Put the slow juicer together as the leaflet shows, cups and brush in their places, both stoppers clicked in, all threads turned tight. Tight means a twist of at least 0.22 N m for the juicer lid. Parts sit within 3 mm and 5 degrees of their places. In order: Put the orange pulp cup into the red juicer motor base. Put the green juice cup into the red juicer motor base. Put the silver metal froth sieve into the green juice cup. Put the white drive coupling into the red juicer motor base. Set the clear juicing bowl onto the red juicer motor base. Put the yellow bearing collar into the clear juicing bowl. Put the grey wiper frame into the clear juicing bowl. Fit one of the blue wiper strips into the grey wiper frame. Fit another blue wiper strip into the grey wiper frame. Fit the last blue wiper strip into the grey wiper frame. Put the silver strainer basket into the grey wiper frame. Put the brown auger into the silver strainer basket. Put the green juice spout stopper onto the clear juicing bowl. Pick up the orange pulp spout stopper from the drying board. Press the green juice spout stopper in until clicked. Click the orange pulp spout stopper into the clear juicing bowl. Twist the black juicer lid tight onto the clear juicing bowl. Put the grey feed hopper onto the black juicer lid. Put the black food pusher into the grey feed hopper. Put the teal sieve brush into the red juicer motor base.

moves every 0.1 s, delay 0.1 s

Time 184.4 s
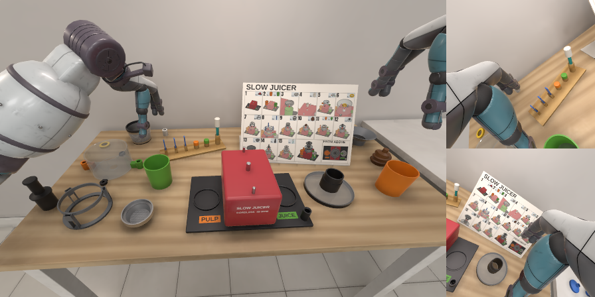C536 R584537337501600500507500600119t521486652i530630654m506630655e663539251 L441574388500600500494500400119t522514652i530370654m506370654e367579296 E503536

hold
R500498500 L500498500
R500493499e498500504 L500492500e505500501
R500486499e497497506 L500485500e508496501
R500480500e496491506 L500480500e508490500
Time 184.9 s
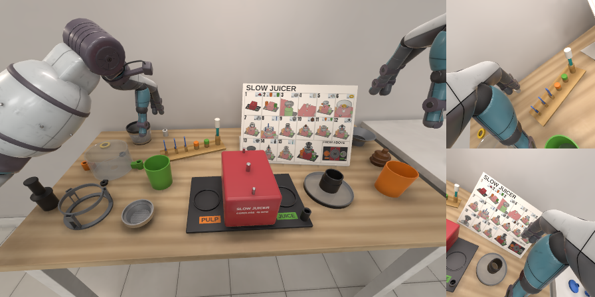C536 R585536337500600500507500600119t521486652i530630654m506630655e662541252 L442573388500600500494500400119t522514652i530370654m506370654e368581297 E503536

R500475500e496486506 L500475499e508486501
R500471499501500500500e495484507 L500471499501500500500e509483503
R499474500e496484505 L500474500e507483502
R500480500e497484502 L500479500e505484500
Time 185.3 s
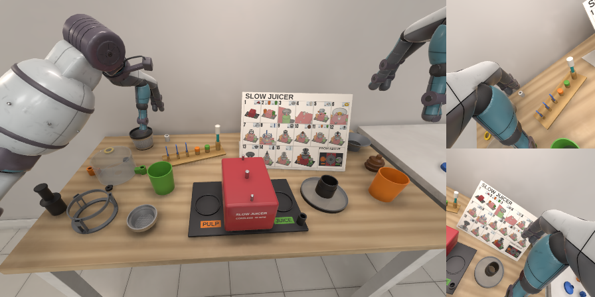C536 R585534340500600501506499600119t521486652i530630654m506630655e661545257 L442571390500600501494501400119t522514652i530370654m506370654e372584300 E503536

R500481500e498483501 L500481501e505483500
R500480500e498482501 L500480500e505482500
R500479500e498481501 L500478500e505481500
R500479500e498481501 L500478500e504481499
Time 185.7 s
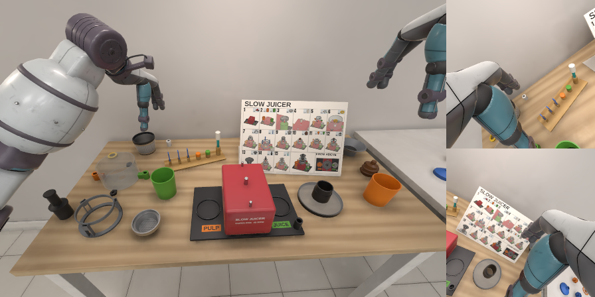C536 R585534342500600501507499600119t521486652i530630654m506630655e660546260 L442571393500600501494501400119t522514652i530370654m506370654e374586302 E503536

R500477500e498480501 L501478500e505481500
R500479500e498481500 L500479500e505482499
R500480500e498481499 L500480500e504482498
R500480500e498480499 L500480500e504482498
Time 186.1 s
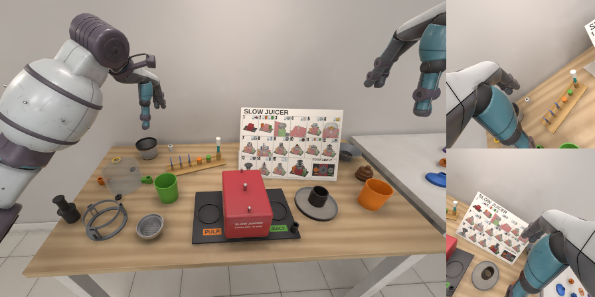C536 R585535344500600501506499600119t521486652i530630654m506630655e659548263 L442571395500600501494501400119t522514652i530370654m506370654e376588304 E503536

R500481500e498481499 L500481500e505483498
R500484500e498483498 L500485500e506485497
R500489501e499484495 L500491500e505487494
R500496501499500500500e499491497 L500498500499500500500e505495495
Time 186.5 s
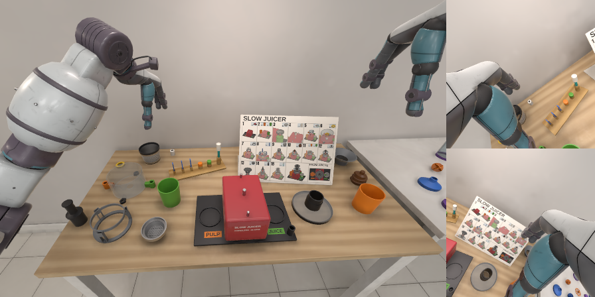C536 R585537348500600501507499600119t521486652i530630654m506630655e658550265 L442573399500600501494501400119t522514652i530370654m506370654e379590307 E503536

R500501501 L500502500e504501499
hold
hold
hold
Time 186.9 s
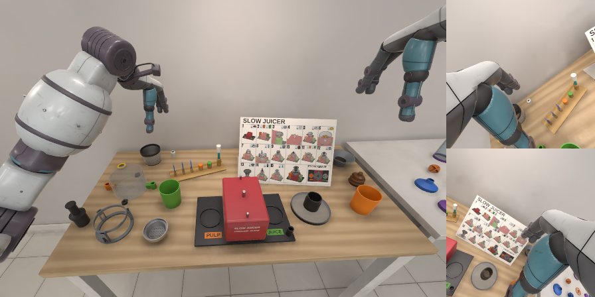C536 R585540349500600500507500600119t521486652i530630654m506630655e658550265 L442577399500600500494500400119t522514652i530370654m506370654e380592306 E503536

hold
B503497505
B511490517
B521483530
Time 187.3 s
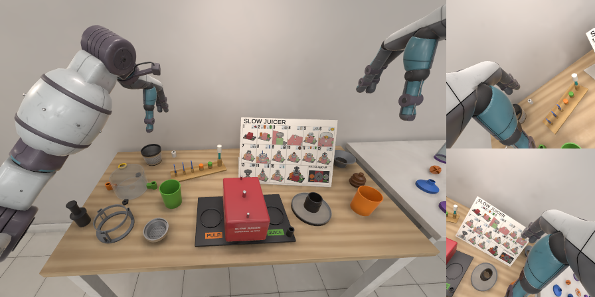C536 R585539349500600501507499600119t521486652i530630654m506630655e659550265 L442576400500600500494500400119t522514652i530370654m506370654e381592308 E503536

B526480537
B524482533
B515488520
hold
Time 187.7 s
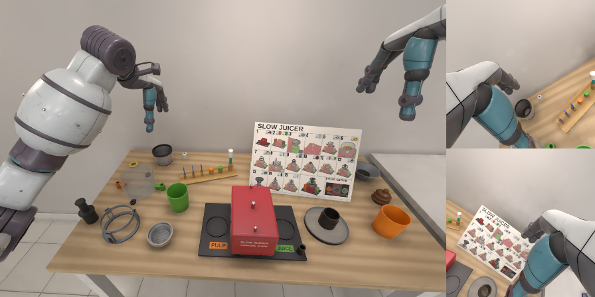C537 R585540349500600500507500600119t521486652i530630654m506630655e657550262 L442577399500600500494500400119t522514652i530370654m506370654e379592305 E503536

hold
hold
hold
hold
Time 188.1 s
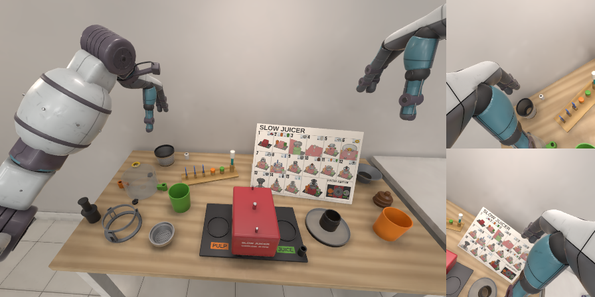C536 R585539349500600501507499600119t521486652i530630654m506630655e659550267 L442576400500600501494501400119t522514652i530370654m506370654e381592308 E503536

hold
hold
hold
hold
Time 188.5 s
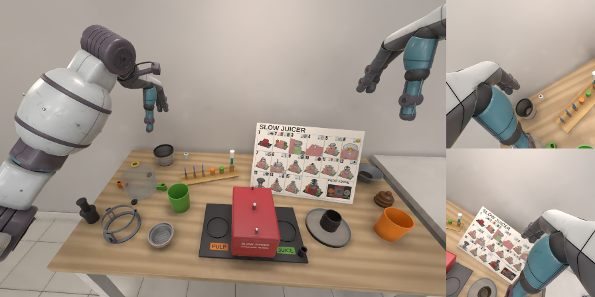C536 R585539349500600500507500600119t521486652i530630654m506630655e658550265 L442576399500600500494500400119t522514652i530370654m506370654e380592306 E503536

hold
E498507
E493526
E487544
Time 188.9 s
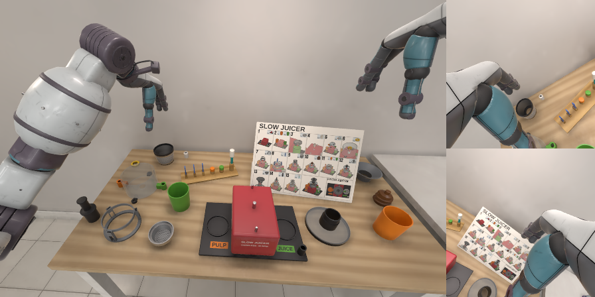C537 R585539349500600500506500600119t521486652i530630654m506630655e658550266 L441576399500600500495500400119t522514652i530370654m506370654e380592306 E503537

E486548
E490534
hold
hold
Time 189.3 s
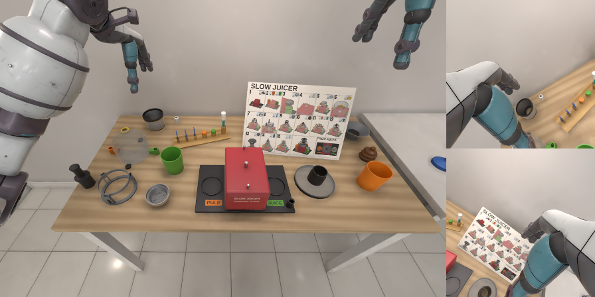C547 R579535355500600500501500600119t521486652i530630654m506630655e656547276 L433573398500600500500500400119t522514652i530370654m506370654e376588302 E500547

hold
hold
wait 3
R499501500500500501500
R498501500499500502500
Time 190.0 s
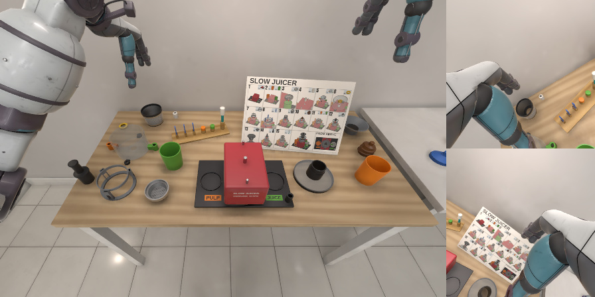C548 R578535355500600500501500600119t521486652i530630654m506630655e656546277 L432572398500600500500500400119t522514652i530370654m506370654e376588301 E500548

R496502499498500503500
R494503498498500505500
R492504497498501507500e503501495
R490504496497501509500e504499493
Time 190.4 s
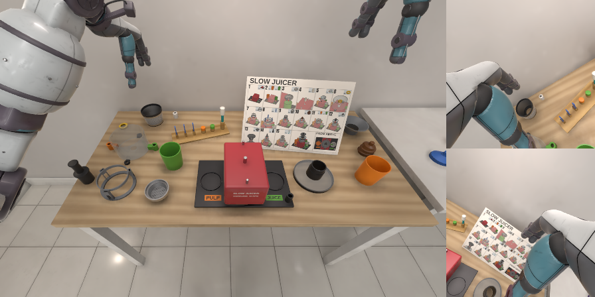C548 R576536355495600498501502600119t521486652i530630654m506630655e656547277 L432572398500600500500500400119t522514652i530370654m506370654e376588301 E500548

R488504495495501511500e504500493
R487504495494501513500e504502493
R485504494493502515500e504504493
R483503493492503517500e504503492
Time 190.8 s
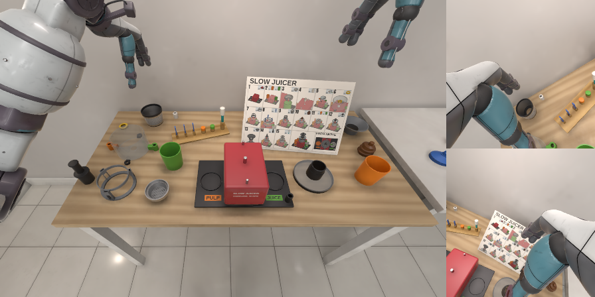C548 R570538353480598492501508600119t521486652i530630654m506630655e657547274 L432572398500600500500500400119t522514652i530370654m506370654e376588301 E500548

R482500492491504519500e505502490
R481498490490504520500e505504490
R481496489488505521500e505504490
R481493489486506523500e506502487
